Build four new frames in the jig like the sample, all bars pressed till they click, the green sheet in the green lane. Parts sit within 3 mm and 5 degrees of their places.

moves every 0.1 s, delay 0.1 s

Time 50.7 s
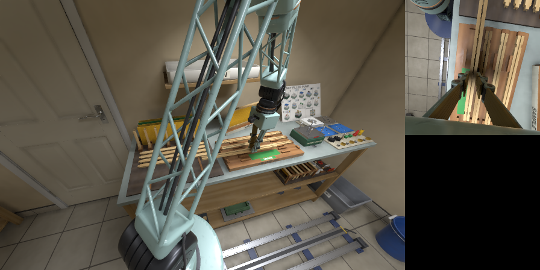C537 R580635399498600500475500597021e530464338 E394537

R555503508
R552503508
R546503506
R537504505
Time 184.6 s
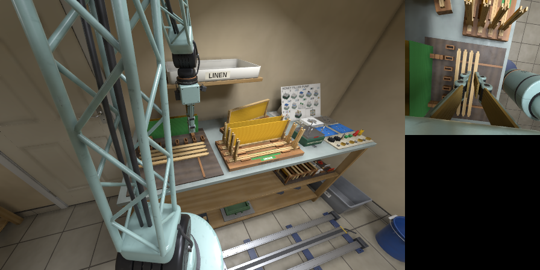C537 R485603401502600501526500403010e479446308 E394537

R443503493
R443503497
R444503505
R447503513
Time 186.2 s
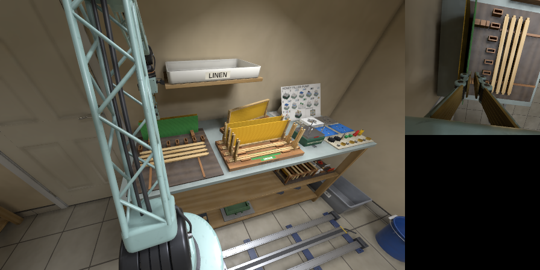C537 R428608444501600499526498403010e456461349 E394537

R499504506
hold
hold
hold
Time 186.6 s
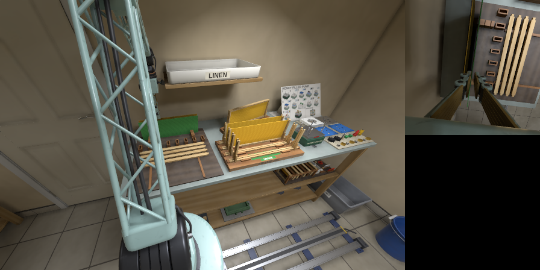C537 R428610448500600500526500403010e455463352 E394537

hold
R500508501
R500516501
R500522501
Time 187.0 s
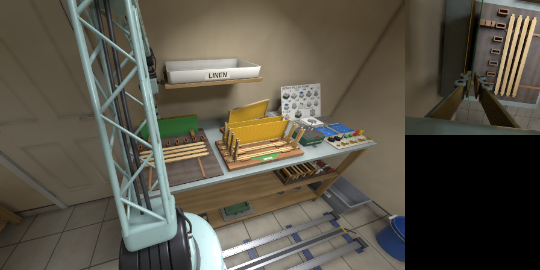C537 R428610448500600500526500403010e455463352 E394537

R500520500
R500515500500500500500
R499510500
R500504500
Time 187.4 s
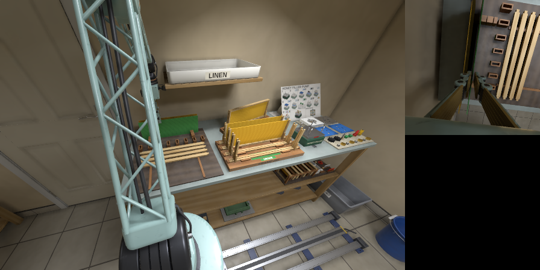C537 R428619448500600500526500403010e454465356 E394537

hold
hold
R500500499500500500490
hold
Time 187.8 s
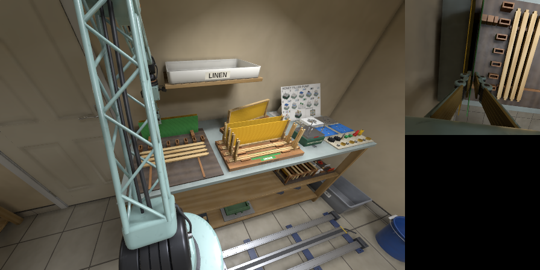C537 R428620448500600500526500403010e454466357 E394537

hold
hold
R500498500
R500490500
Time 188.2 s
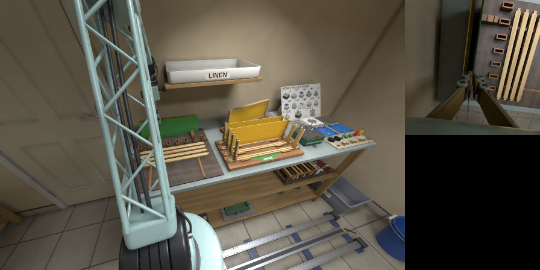C537 R428620448500600500526500403001e454465356 E394537

R500483500
R500486500
R500495501
hold
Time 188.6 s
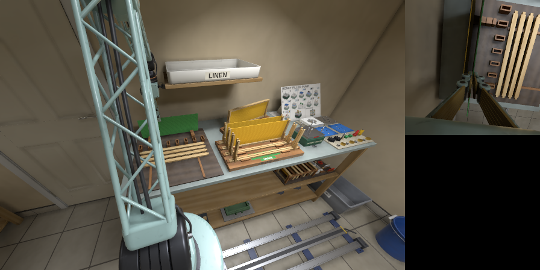C537 R428615448500600500526500403001e455464354 E394537

hold
R499489500
R500478498
R501467490
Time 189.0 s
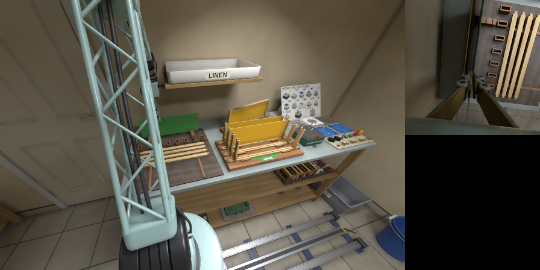C537 R428614448500600500526500403001e455464353 E394537

R502464480
R504460469
R506458463
R509458459
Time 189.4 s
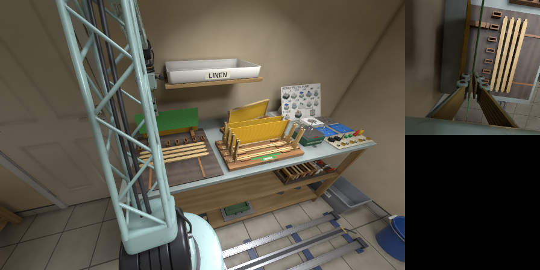C537 R428601443500600501526501403001e458457341 E394537

R512460458
R516462458
R520464458
R526466459498500499500
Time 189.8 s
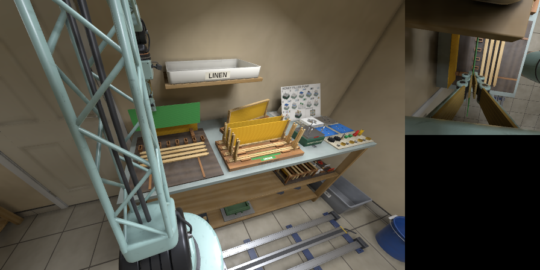C537 R433583424499600502526502403001e464449319 E394537

R532469462
R539474466
R546478472
R553485479
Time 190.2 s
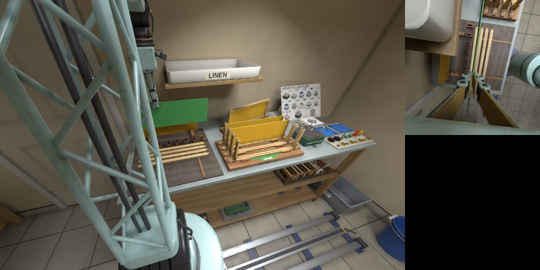C537 R446570408499600502526502403001e472444298 E394537

R557491487
R559497493
R560500497
R561502499
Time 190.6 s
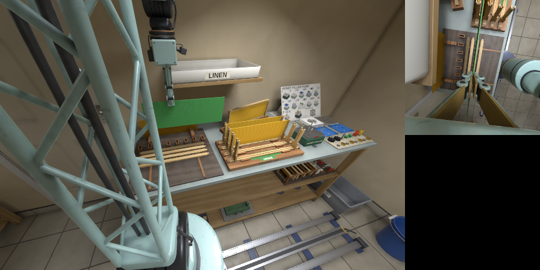C537 R468565401497600501526502403001e476443289 E394537

R561503500
R561503499
R560503498
R560503497
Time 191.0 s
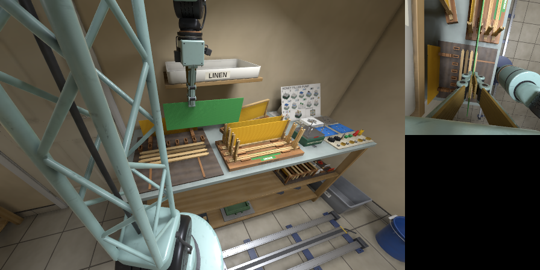C537 R493566401497600501526501403001e479443290 E394537

R561503496
R561503496
R561502496
R560502497
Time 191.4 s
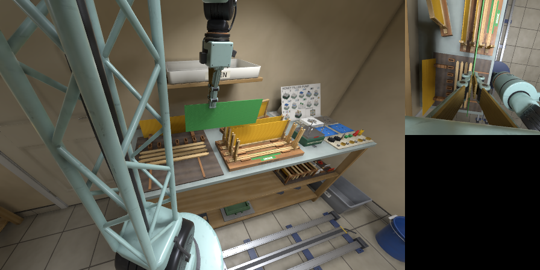C537 R517567399497600501526501403001e483443293 E394537

R560503496
R561503497
R561504496
R561504496
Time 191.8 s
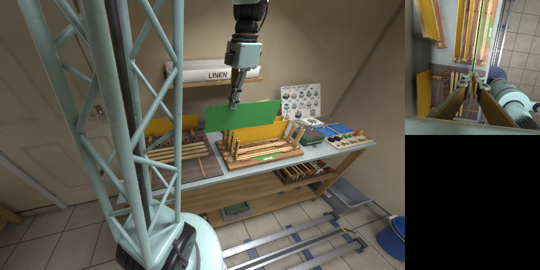C537 R541568398498600501526501403001e490445299 E394537

R560504496
R557504497
R553505497
R544506497500500497500
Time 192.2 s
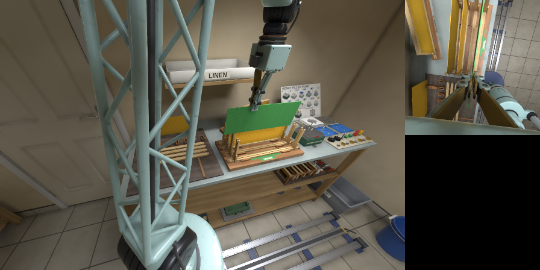C537 R565569396498600501526501403001e500447306 E394537

R534506497
R522506498
R514506499
R507505500
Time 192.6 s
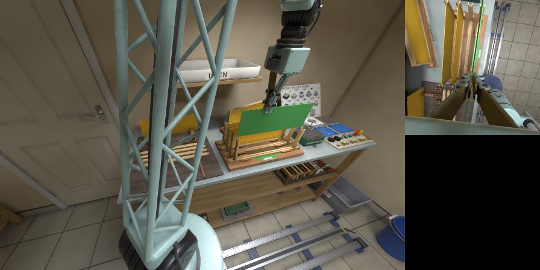C537 R579571395499600501526501403001e507449310 E394537

R503502500
hold
hold
hold
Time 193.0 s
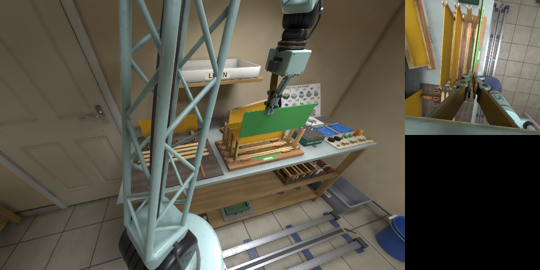C537 R581573395500600500526500403001e508449311 E394537

R501501500
R501503500500499500500
R501505500500500500500
R500506500
R500507500500501499500
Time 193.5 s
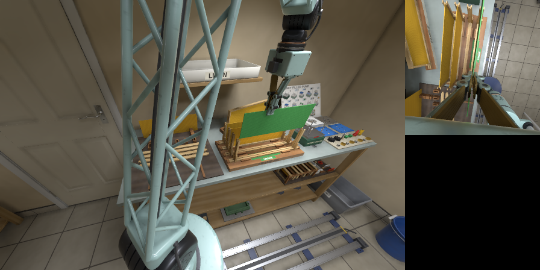C537 R582574395500600500526500403001e508449311 E394537

R500507500
R500507500
R500507500
R500508500
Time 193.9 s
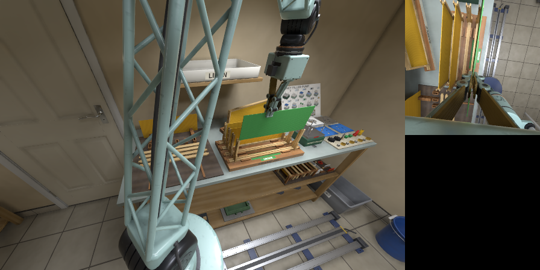C537 R582577395501600500525500403001e509450312 E394537

R500507500
R500504500
hold
hold
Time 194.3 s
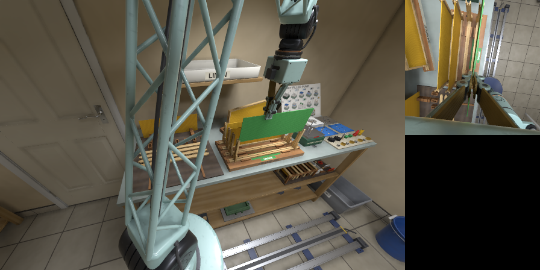C537 R582580395501600500525500403001e509450313 E394537

R500506500
R500513500
R500521500
R500525500
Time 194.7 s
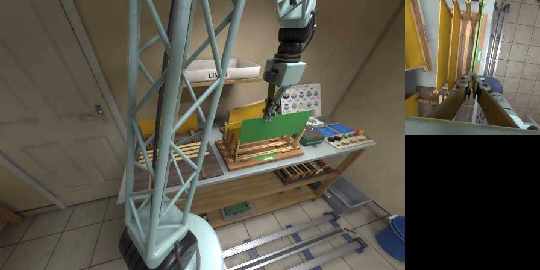C537 R582582395501600500525500403001e510450314 E394537

R500530500
R500533500
R500533500
R500533500
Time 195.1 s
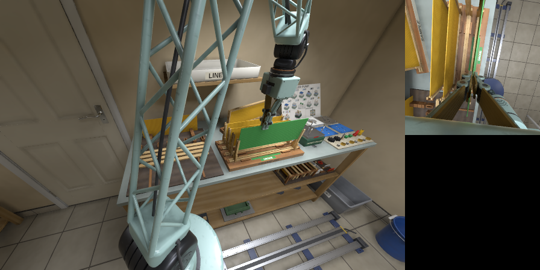C537 R582596395500600500525500403001e514452318 E394537

R500529500
R500527500
R500521499
R500516500
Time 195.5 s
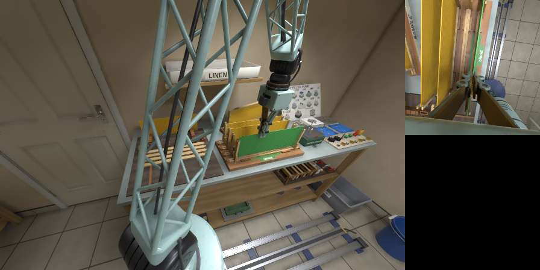C537 R582609395501600500525500403001e518455323 E394537

R500511500
R500509500
hold
R500502500
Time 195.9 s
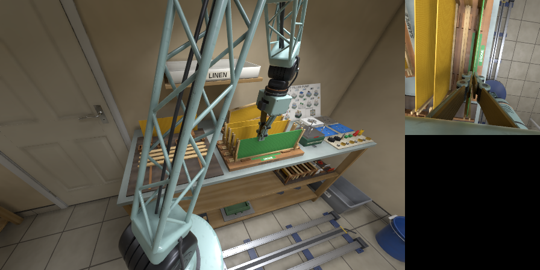C537 R582613395501600500525500403001e520456325 E394537

hold
hold
R500500500
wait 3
R500500500500500500510
R500500500500500500508
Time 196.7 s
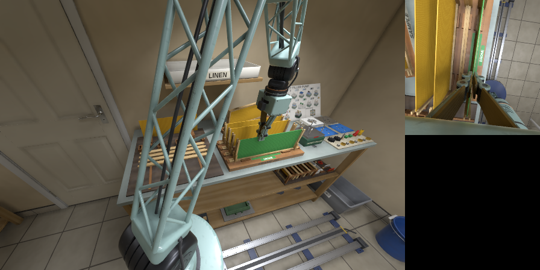C537 R582613395501600500525500403001e520456325 E394537

hold
hold
hold
hold
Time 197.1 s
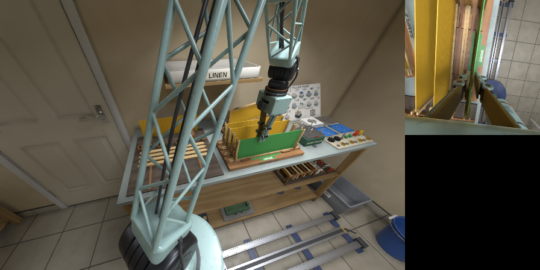C537 R582613395501600500525500403014e520456325 E394537

hold
hold
R500491500
R499481500
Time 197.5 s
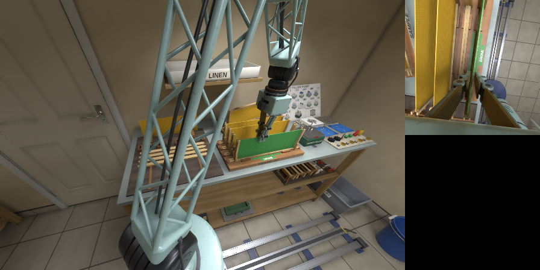C537 R582613395501600500525500403014e520456325 E394537

R495477499
R489482500500500500495
R475487500
R460490500
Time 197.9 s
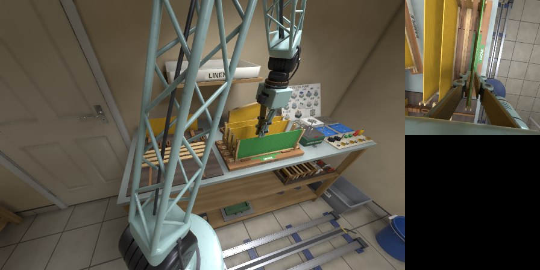C537 R579604395501600501525500403013e515453321 E394537

R449494501
R445496501
R443498500
R442499499
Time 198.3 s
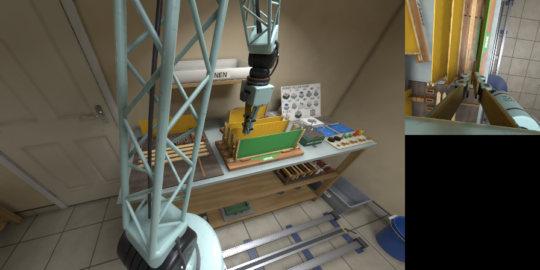C537 R558602395502600501525500403008e504450315 E394537

R443500500
R443501500
R442501500
R442502500
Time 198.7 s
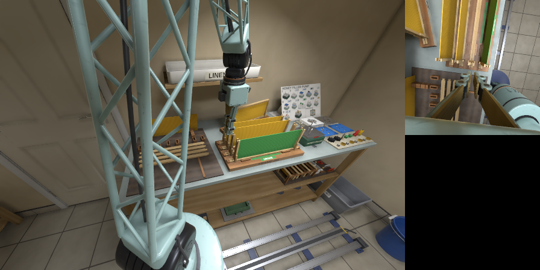C537 R534602395503600500525500403008e493447310 E394537

R443502500
R443503500
R443503500
R443503501
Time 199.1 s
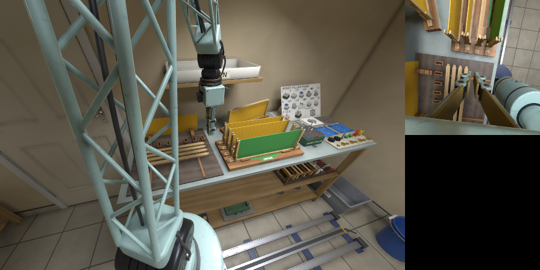C537 R514603395503600500525499403008e485445305 E394537

R443503501
R442503501
R442503500
R443503501
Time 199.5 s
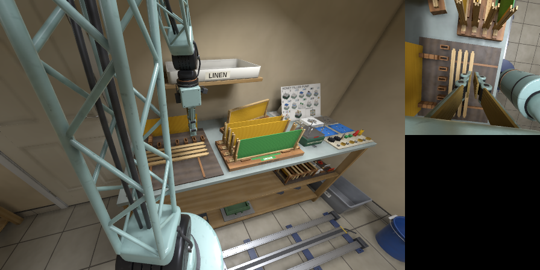C537 R487604395504600500525499403008e479445304 E394537

R443503503500500504500
R443503505
R443503508
R445504513
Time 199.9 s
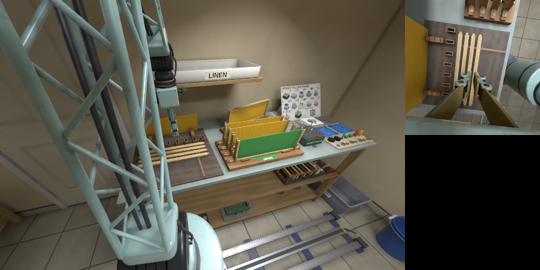C537 R464605396503600501525500403008e474445305 E394537

R449504522
R453503531
R461503541
R468503547
